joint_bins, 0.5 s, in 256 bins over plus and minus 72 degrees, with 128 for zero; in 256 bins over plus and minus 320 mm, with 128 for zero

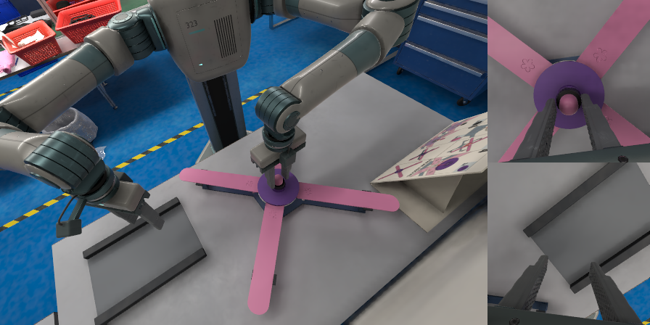R joints 87 57 -76 103 -89 102 82, 587 -368 177, 0 0 -100, -58 -81 0, 64. L joints 97 14 -98 93 -84 83 -92, 597 -11 118, 0 0 -100, -17 98 0, 39. Torso joints 657. Base. Camera 887 -167 680, -56 13 -82, 39 91 -12

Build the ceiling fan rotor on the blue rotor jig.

128 128 128 128 128 128 128 127 130 128 129 128 130 130 128 77 128 128 128 128
